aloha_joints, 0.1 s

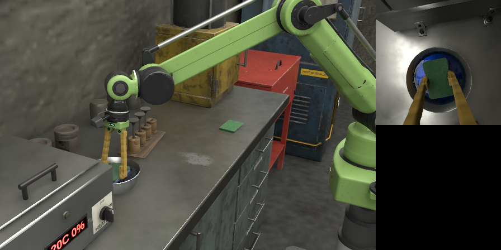R joints -41 47 114 7 83 -52, 717 623 34, -1 18 -98, 100 4 0, 48. Torso joints 197. Camera 88 1465 641, 39 -83 -40, -90 -44 3
[-0.712, 0.820, 1.994, 0.129, 1.447, -0.905, 0.50, 0.197]

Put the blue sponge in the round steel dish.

[-0.712, 0.823, 1.995, 0.128, 1.449, -0.905, 0.49, 0.197]
